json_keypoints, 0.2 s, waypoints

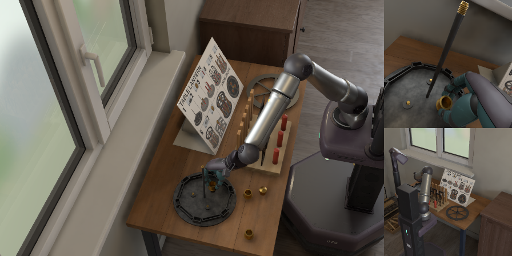R 527 422 52, 8 25 -97, 95 -30 0, 22, tips 15 26 124, 24 63 126, 6 64 125, -10 43 56, -22 42 51. Base. Camera 237 1417 1631, 22 -61 -77, -96 -27 -5
{"arm": {"points": [518.2, 392.4, 167.5, 507.3, 428.7, 51.7, 547.6, 415.8, 51.6], "thumb": [15.4, 25.9, 124.4], "index": [24.4, 62.8, 125.6], "middle": [5.7, 63.7, 125.0], "ring": [-9.8, 43.1, 55.6], "little": [-22.1, 42.2, 51.0]}, "base": [0.0, 0.0, 0.000]}

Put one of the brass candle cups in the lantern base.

{"arm": {"points": [507.7, 398.1, 165.6, 516.2, 431.1, 49.8, 537.6, 414.1, 49.7], "thumb": [17.1, 41.0, 120.5], "index": [22.9, 55.7, 123.5], "middle": [5.6, 57.6, 122.7], "ring": [-10.0, 42.5, 56.1], "little": [-21.7, 42.2, 51.2]}, "base": [0.1, 0.0, 0.000]}
